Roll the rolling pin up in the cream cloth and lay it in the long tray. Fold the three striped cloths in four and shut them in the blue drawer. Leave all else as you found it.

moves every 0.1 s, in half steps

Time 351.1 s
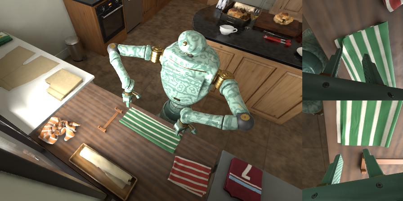C554 R460753423496600493477493403042e433677489 L550752362495600493410492457042e618674344

R508472490506472497500 L480474483502534496500
R509472489504470499500 L475474482502534496500
R509476489504470499500e501478483 L473476482504534496500
R511478488504472499500 L471478480504532496500
R515482487504472499500 L467480478502532496500
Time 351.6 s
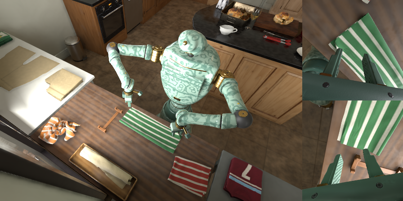C554 R462747420499600497501497400042e434672485 L544746357497600497401496484042e613669344

R516486485506470497500 L463484477502534496500
R515488487506472497500 L461488478503534494500
R512492489504478499500 L470492481503526497500
R509496495503486500500 L481494488501516499500
R506498497501492501500 L492498494500508500500
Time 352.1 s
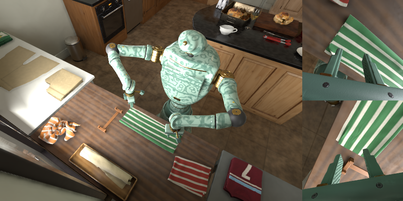C554 R465744417500600501523501403042e434669479 L535744352500600500400500509042e605667345

hold
L500500500
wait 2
B495506500
B487516499
B480524498
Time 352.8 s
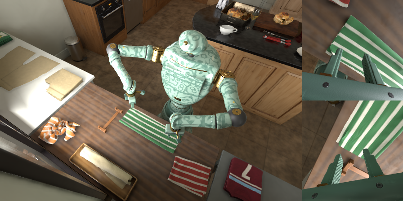C554 R467745417500600501524501403042e438669479 L536744352500600499400500510042e608667346

B478527499
B481523499
B489514499
R494502500
hold
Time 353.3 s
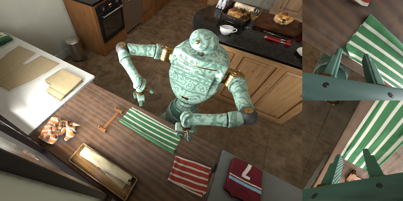C554 R481744420499600501524501403042e450669481 L550744355499600499401500510042e620667348

hold
hold
hold
R494500505497508500500
R488500511497518500500
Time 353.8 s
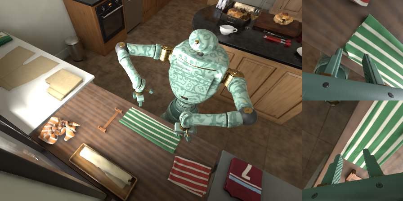C554 R480744420500600500522500402042e450669482 L550744354500600499401500510042e619667348

R484500518494528500500
R481498520494532500503
R478500523494534500500
R476500522493536501500
R478500523492536500500
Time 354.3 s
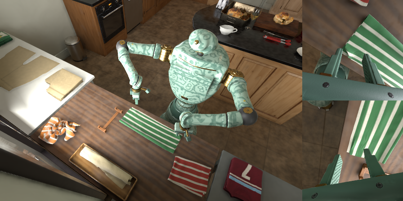C554 R475744425499600495493495400045e450672493 L550744354500600499401500510042e619667348

R478500523493536498503
R479500524494534500500
R476500524493534501500
R478498526493534501500
R478498526494534500503
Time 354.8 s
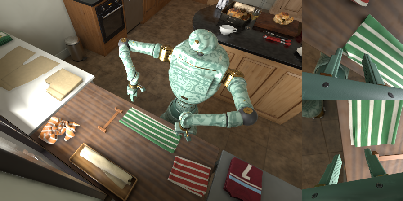C554 R469744431497599489461489408048e451676506 L550744354500600499401500510042e619667348

R478500526494536500500
R478502526494536500500
R478500526492534500500
R478500526492536500503
R478500526494536500500
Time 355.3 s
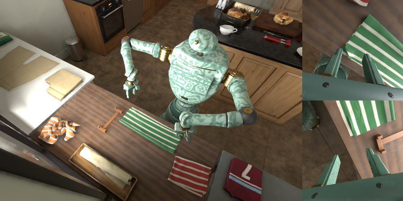C554 R463744438493598484434484427054e455681517 L550744355500600499401500510042e619667348

R476500527494534500500
R477500529492534500500
R477500529490534498500
R479502527490532495500
R479504527487534495503e531524540
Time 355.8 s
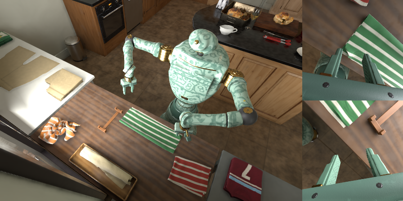C554 R456745445490597480414481453054e461684528 L550744355500600499401500510042e619667348

R479504527487532495500e533528545
R480504529486532494503
R479506530486532494500
R479508530486532494500
R479508530486532494500
